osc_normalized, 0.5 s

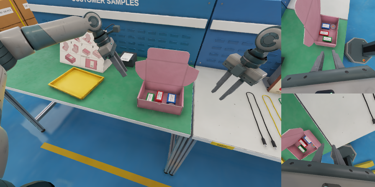R 624 -216 192, -1 22 -98, -71 -69 -15, 34. L 662 240 203, 3 -46 -89, -96 -27 11, 34. Base. Head 14 45. Camera 135 20 615, 68 17 -71, 24 -97 0

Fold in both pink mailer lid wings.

[0.315, 0.157, 0.081, -0.019, 0.132, -0.485, 0.47, 0.545, -0.052, -0.011, -0.272, -0.084, -0.256, 0.46, 0.000, 0.000, 0.000, 0.000, 0.000]
